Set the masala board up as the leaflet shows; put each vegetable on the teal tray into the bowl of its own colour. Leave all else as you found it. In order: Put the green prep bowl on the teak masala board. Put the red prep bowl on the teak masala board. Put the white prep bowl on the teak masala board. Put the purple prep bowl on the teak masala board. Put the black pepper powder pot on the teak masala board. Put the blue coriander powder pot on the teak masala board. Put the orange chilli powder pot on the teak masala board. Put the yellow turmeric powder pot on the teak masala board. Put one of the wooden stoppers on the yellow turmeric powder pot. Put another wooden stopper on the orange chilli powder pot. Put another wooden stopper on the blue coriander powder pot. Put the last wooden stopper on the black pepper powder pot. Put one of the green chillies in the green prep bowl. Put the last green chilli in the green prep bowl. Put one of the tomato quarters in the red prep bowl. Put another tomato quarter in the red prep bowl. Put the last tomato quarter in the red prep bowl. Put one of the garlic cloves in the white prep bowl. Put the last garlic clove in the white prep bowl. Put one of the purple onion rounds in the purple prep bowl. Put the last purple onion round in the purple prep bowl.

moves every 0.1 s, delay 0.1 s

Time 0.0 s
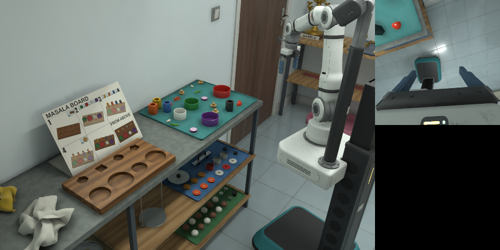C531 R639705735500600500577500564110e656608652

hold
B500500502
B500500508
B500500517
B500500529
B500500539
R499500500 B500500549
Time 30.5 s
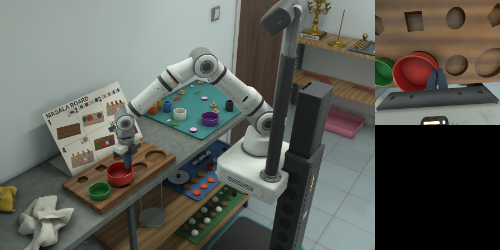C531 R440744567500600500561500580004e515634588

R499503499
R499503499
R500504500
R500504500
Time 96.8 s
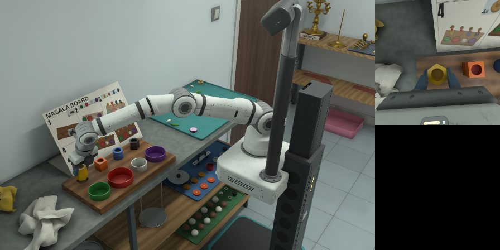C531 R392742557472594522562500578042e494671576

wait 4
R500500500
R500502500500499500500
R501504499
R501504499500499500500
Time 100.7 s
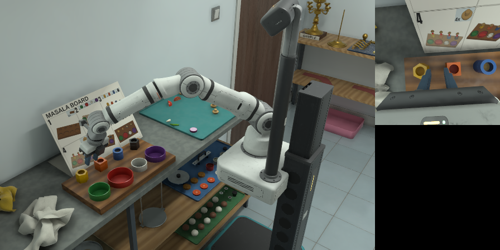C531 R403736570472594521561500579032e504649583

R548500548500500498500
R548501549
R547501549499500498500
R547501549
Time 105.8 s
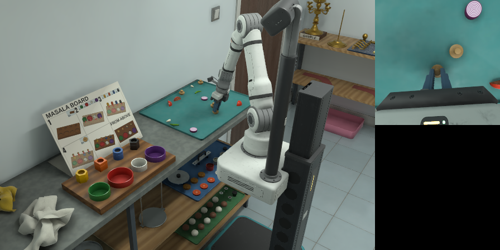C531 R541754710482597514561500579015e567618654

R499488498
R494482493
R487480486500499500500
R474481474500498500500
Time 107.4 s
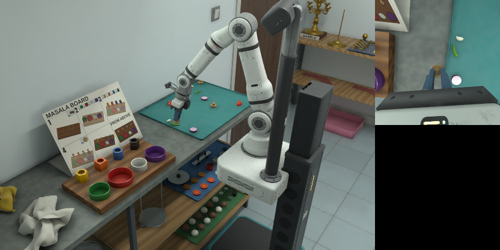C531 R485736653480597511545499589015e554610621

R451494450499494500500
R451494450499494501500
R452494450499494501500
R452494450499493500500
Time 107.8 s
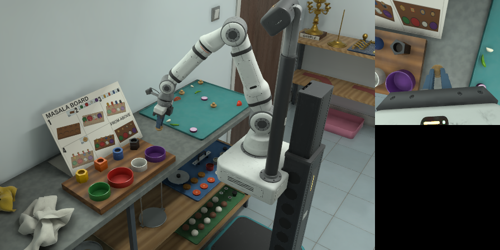C531 R465734632479597509538500593015e545613615

R451495450500493500500
R451495451500494500500
R452494450499494501500
R452494450499494501500
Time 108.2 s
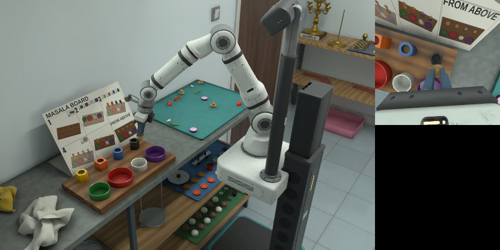C531 R445731611479597507529499596015e532619607

R452494451499495500500
R452494451500495500500
R452494451500495501500
R453495451499495501500
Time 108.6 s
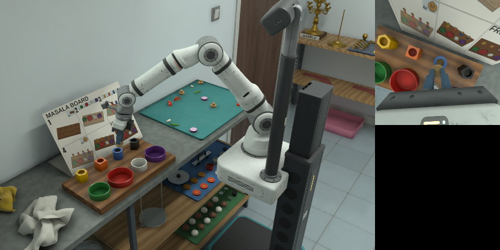C531 R424729590478598505521500598015e519628599

R452497451499496501500
R453500452500496500500
R455503453500497500500
R464508462499498501500
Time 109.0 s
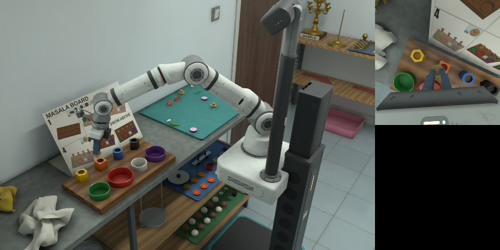C531 R404727569478598504515500599015e505646589

R473513473499498501500
R485513486
R494511495
hold
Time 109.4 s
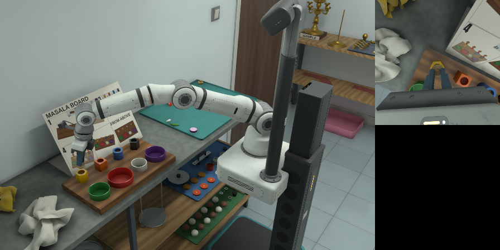C531 R392732557478598502512500599015e494666582

R501501501
hold
hold
R500499500
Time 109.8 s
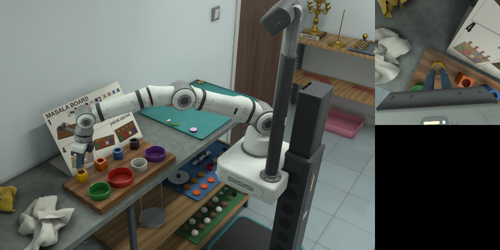C531 R392733557478597502512501599015e494666582

hold
hold
hold
R500501500
R500503500
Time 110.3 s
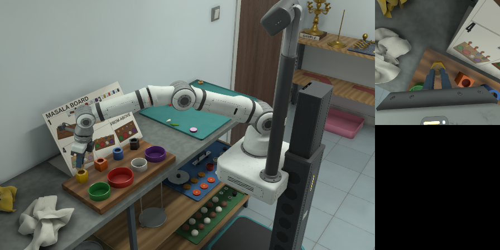C531 R392733557478597502512501599015e494666582

R500504500
R500504500
R500504500
R500505500
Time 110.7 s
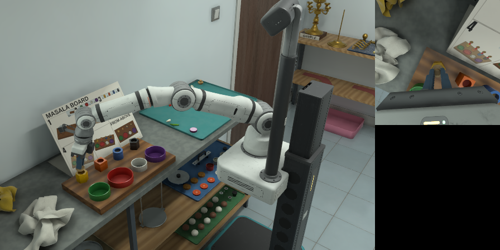C531 R392735557478597502512501599015e494667582

R500505500
R500505500
R500505500
R501505500
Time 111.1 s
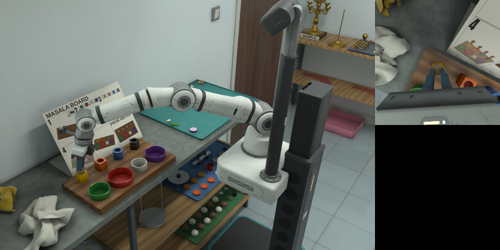C531 R392737557478597502512501599015e494667582

R501505500
R500505500
R500505500
hold
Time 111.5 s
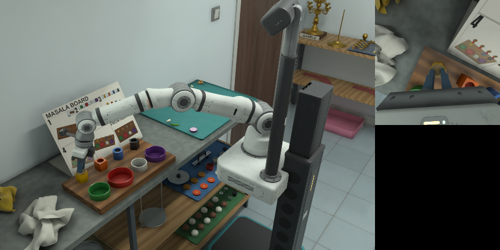C531 R392740557478597502512501599015e494667581

R500500500
hold
hold
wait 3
R500500500500500500512
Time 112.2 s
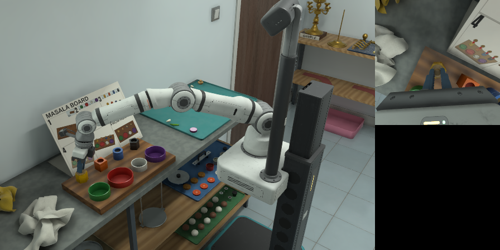C531 R392740557478597502512501599015e494668581

hold
hold
hold
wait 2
R500493500
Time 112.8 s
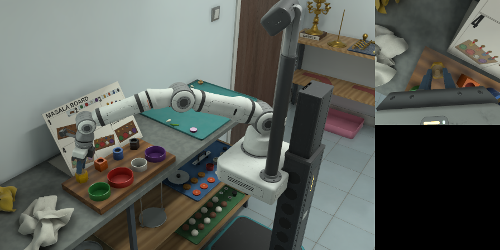C531 R392740557478597502512501599027e494668581

R502486501500500500505
R507481508
R514481517
R525484530500500499500
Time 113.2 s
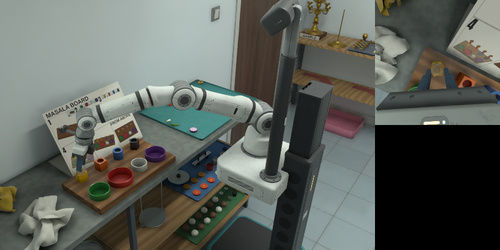C531 R393735558478597502512501599032e495664582

R536489541
R542494548500500498500
R544497551
R544501551500500498500
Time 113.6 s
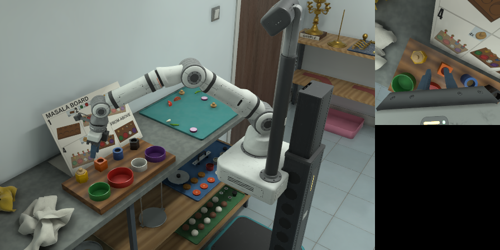C531 R407730574479598502512501599032e506643591

R544502552500500497500
R544502552
R544503551500500497500
R545503551500500497500
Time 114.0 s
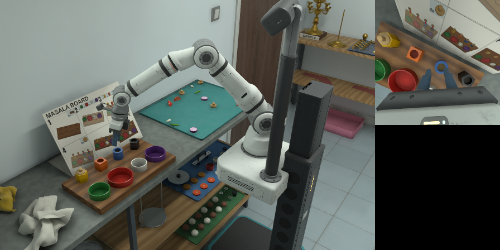C531 R425731596481598501512501599032e518629602

R544503551500500497500
R544502551500500497500
R544502551500500497500
R544502552501500497500
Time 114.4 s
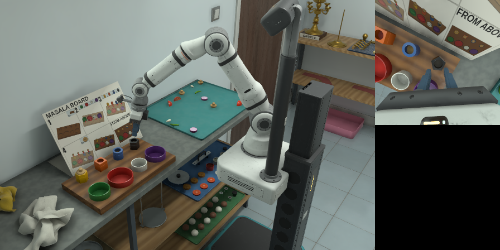C531 R444732618484599501512501599032e530620611

R543503552501500497500
R544503551500500497500
R544503551500500497500
R544502552500500497500
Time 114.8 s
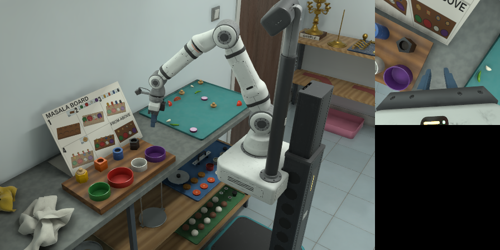C531 R463733639488599501512501599032e540616620

R543502552500500497500
R543502552500501497500
R544503552501500497500
R544503552501500497500
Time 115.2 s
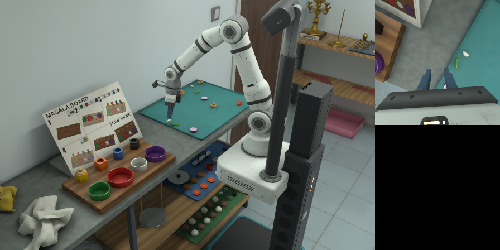C531 R482734661491600500512501599032e548613627

R543502552501500497500
R543502552500500497500
R544502553500500497500
R544502553501500497500
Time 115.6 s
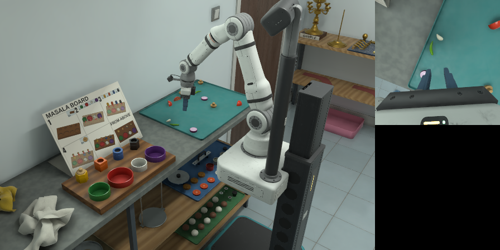C531 R501735683495600500512501599032e554614635

R543503553501500497500
R543504553
R543505553500500498500
R543508552500500498500
